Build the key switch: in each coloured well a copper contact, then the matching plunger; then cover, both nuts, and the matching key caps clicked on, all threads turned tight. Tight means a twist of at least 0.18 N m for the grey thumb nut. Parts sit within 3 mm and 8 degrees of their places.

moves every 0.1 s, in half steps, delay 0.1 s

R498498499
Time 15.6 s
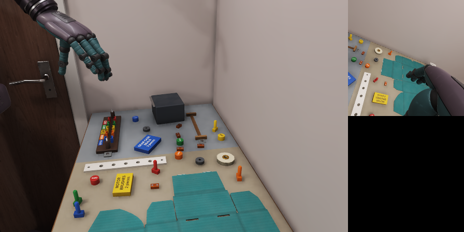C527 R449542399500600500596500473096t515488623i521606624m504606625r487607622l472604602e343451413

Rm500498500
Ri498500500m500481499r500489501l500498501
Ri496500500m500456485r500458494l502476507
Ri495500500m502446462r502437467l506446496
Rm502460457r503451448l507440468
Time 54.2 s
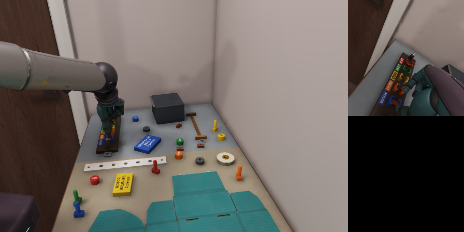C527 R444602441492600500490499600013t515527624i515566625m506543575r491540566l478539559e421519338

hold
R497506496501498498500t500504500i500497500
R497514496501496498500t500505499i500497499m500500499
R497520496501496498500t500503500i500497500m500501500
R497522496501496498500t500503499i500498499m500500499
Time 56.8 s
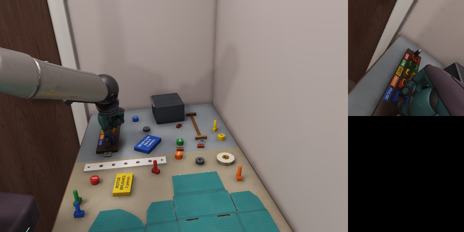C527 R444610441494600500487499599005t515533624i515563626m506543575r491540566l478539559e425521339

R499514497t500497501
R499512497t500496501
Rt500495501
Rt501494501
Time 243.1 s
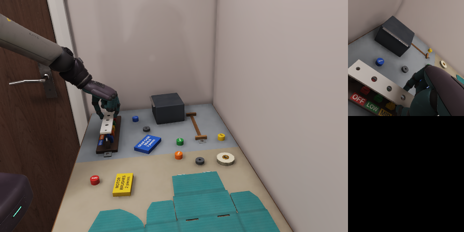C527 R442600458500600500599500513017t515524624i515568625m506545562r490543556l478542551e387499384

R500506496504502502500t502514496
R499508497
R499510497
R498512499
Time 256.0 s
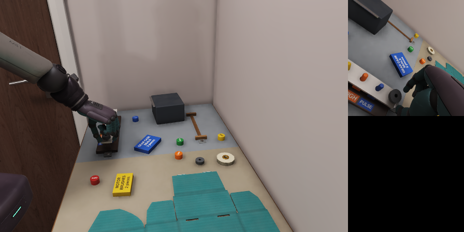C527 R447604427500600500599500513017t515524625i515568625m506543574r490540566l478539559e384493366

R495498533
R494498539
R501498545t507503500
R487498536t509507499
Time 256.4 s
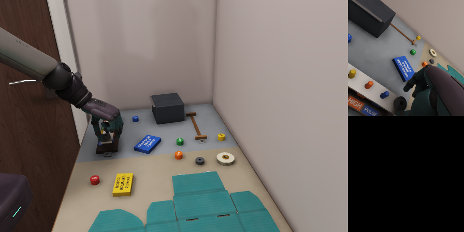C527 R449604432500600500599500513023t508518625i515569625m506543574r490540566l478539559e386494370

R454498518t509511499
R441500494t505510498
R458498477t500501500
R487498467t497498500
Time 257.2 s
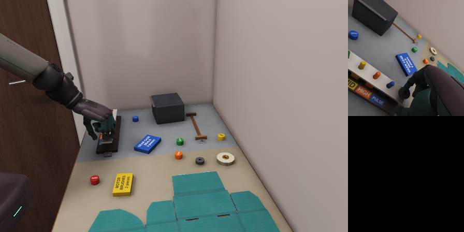C527 R442604430500600500599500513021t515524624i515576626m506543574r490540566l478539559e384493366

R546500482i501491499
R560500505
R540500519i500500501
R510500529i500502500
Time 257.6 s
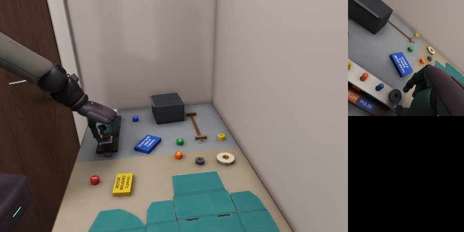C527 R448604428500600500599500513017t515524625i515567625m506543574r490540566l478539559e385493366

R495498533
R494498539
R501498543t506504500
R487498536t509508499
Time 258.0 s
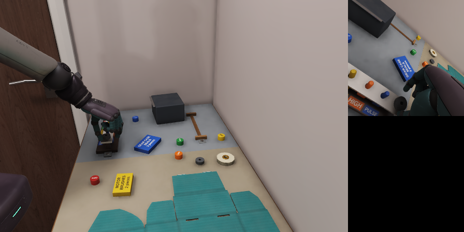C527 R448604433500600500599500513024t509517625i515569625m506543574r490540566l478539559e386494370

R454498518t509511499
R441500494t505510499
R458498477t499501500
R487498467t497498500
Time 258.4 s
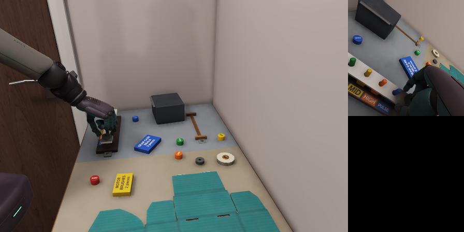C527 R443604436500600500599500513015t518526624i515569625m506543574r490540566l478539559e385494371

R505500462
R504500455
R495500451i499495500
R509500462i499492499
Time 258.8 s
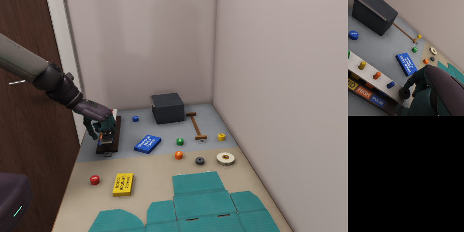C527 R442604430500600500599500513020t516524624i515576626m506543574r490540566l478539559e384493367

R546500482i499491499
R560500505i500494499
R540500519i501500500
R511500528i500502500
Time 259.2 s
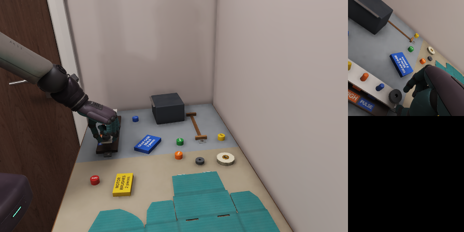C527 R447604428500600500599500513016t516524624i515568625m506543574r490540566l478539559e385493366

R495498533
R495498538
R501498543t506504500
R487498536t509507500
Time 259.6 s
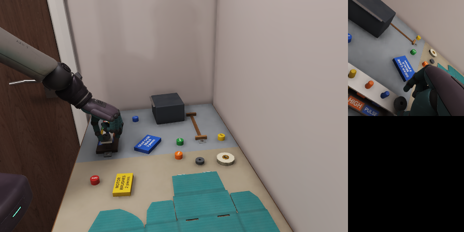C527 R448604433500600500599500513025t509517624i515569625m506543574r490540566l478539559e386494370

R453498519t509511500
R440500495t505511499
R458498477t499502500
R487498467t497498500
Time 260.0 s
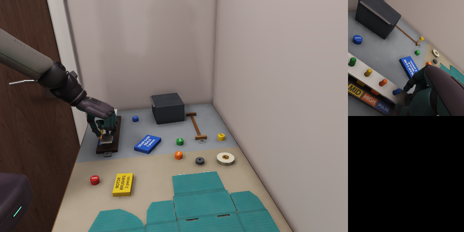C527 R442605436500600500599500513015t518527624i515569625m506543574r490540566l478539559e385494371

R503500461
R504500455
R495500451i499495500
R491500460i500492499
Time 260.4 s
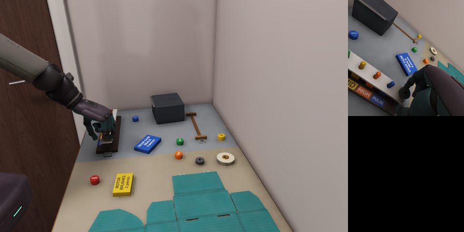C527 R442604430500600500599500513020t515524624i515576626m506543574r490540566l478539559e384493367

Ri501491499
Ri501493499
Ri500498500
Ri500501500
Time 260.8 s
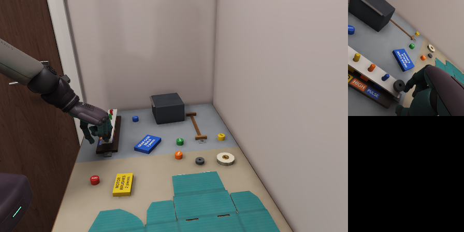C527 R441604426500600500599500513016t515524624i515567625m506543574r490540566l478539559e383492363

Ri500502500
R505498498
R535498501
R563500508
R554500517
R525500526
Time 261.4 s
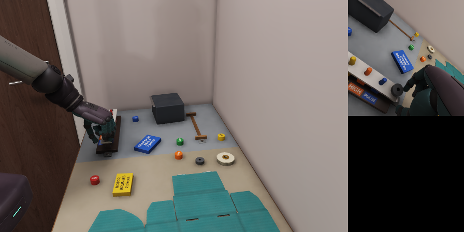C527 R444604427500600500599500513017t515524624i515569625m506543574r490540566l478539559e384493365

R500498531e499508529
R494498535
R500498542t505503500
R500498542t508505500
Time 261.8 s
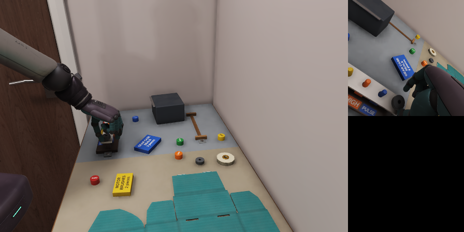C527 R449605430500600500599500513020t510521624i515569625m506543574r490540566l478539559e385494370

R471498528t510509500
R442500505t507512499
R445498485t502506499
R472498471t498500500
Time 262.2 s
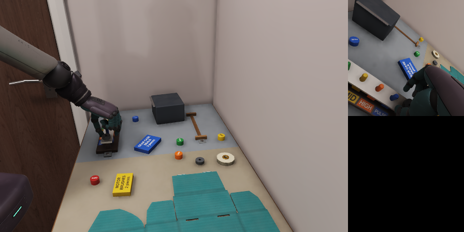C527 R447605436500600500599500513018t517523625i515569625m506543574r490540566l478539559e385494372

R497498465t497498500
R505500458t497497500
R500500453
R498500454i499493499
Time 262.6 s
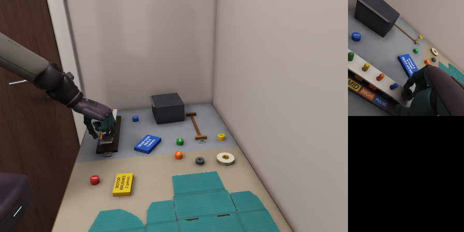C527 R442604432500600501599500513020t516525624i516575626m506543574r490540566l478539559e383493367

R526500473i499492499
R557500492i500492499
R554502513i500498500
R525500526i500501500
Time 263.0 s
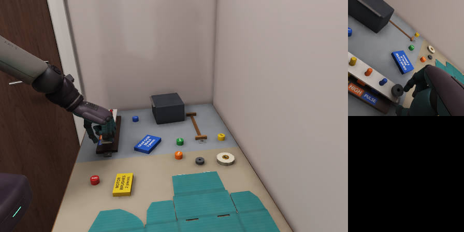C527 R446604427500600500599500513017t515524624i515568625m506543574r490540566l478539559e384493366

R500500531
R493498537
R498498541t505503500
R498498541t508506500
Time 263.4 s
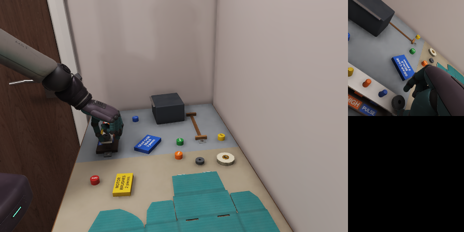C527 R449605430500600500599500513021t510521624i515569625m506543574r490540566l478539559e385494370

R472498526t510510500
R442498505t507512499
R445498485t502505500
R472498471t498499500
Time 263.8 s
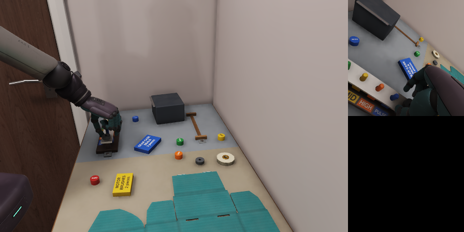C527 R445605436500600500599500513016t518525624i515569625m506543574r490540566l478539559e385494372

R497500465
R505500458i500498500
R501500452
R498500454t499499500i499493499
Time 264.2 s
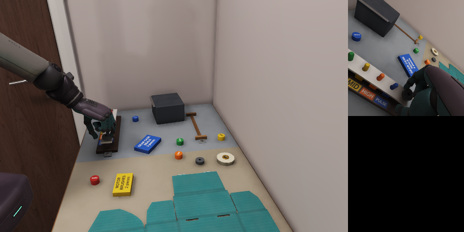C527 R442605432500600501599500513020t516524624i515575626m506543574r490540566l478539559e383493368

R526500473i500491499
R558500495i500492499
R554500513i500498500
R526500524i500501500
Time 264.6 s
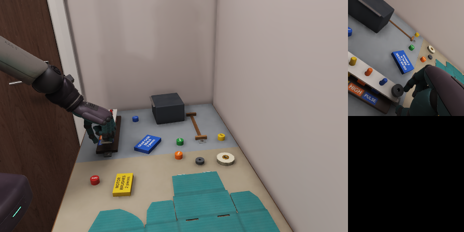C527 R446605427500600500599500513017t515524624i515568625m506543574r490540566l478539559e384493366

R500500531i500502500
R494498535t502502500
R498498541t505503500
R498498541t508506500
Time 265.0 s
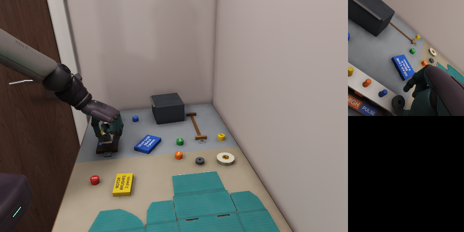C527 R449605431500600500599500513022t509519624i515569625m506543574r490540566l478539559e385494370

R471498528t510510500
R442498505t507512499
R445498485t502505499
R472498471t498499500
